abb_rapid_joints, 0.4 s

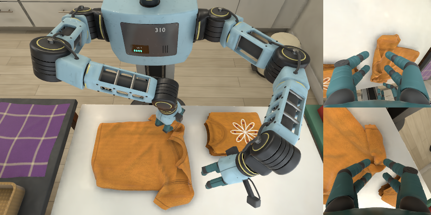R joints 109 6 -106 95 -61 71 120, 353 78 97, -18 9 -98, -76 62 19, 26, tips 18 -22 131, 19 21 131, -19 21 131, -19 -21 131. L joints 95 43 -87 73 -72 86 -44, 568 202 152, 1 -34 -94, 26 -91 33, 34, tips 18 25 131, 19 -25 131, -19 -25 131, -19 25 131. Torso joints 595. Base. Camera 715 58 749, -54 -2 -84, -2 100 -1
T_ROB_R: MoveAbsJ [108.9,5.5,-105.9,95.1,-60.9,71.0,120.1], vmax, fine, tool0;
T_ROB_R: g_MoveTo 26.3;
T_ROB_R: Set_thumb [18.5,-21.5,131.0];
T_ROB_R: Set_index [18.6,21.0,131.0];
T_ROB_R: Set_middle [-18.6,21.0,131.1];
T_ROB_R: Set_ring [-18.6,-21.3,131.0];
T_ROB_L: MoveAbsJ [94.7,43.3,-86.8,73.2,-71.7,86.4,-44.5], vmax, fine, tool0;
T_ROB_L: g_MoveTo 34.1;
T_ROB_L: Set_thumb [18.4,25.3,131.2];
T_ROB_L: Set_index [18.6,-25.0,131.1];
T_ROB_L: Set_middle [-18.6,-25.1,131.1];
T_ROB_L: Set_ring [-18.6,25.1,131.3];
Set_torso [594.6];
Set_base [0.0,0.0,0.0];

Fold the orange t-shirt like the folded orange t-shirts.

T_ROB_R: MoveAbsJ [101.3,9.5,-107.4,97.0,-62.9,68.7,104.7], vmax, fine, tool0;
T_ROB_R: g_MoveTo 26.5;
T_ROB_R: Set_thumb [18.5,-21.4,131.1];
T_ROB_R: Set_index [18.6,21.5,131.1];
T_ROB_R: Set_middle [-18.6,20.9,130.9];
T_ROB_R: Set_ring [-18.6,-21.3,131.1];
T_ROB_L: g_MoveTo 34.2;
T_ROB_L: Set_thumb [18.4,25.4,131.1];
T_ROB_L: Set_index [18.6,-24.8,131.1];
T_ROB_L: Set_middle [-18.6,-24.9,131.1];
T_ROB_L: Set_ring [-18.6,24.4,131.2];
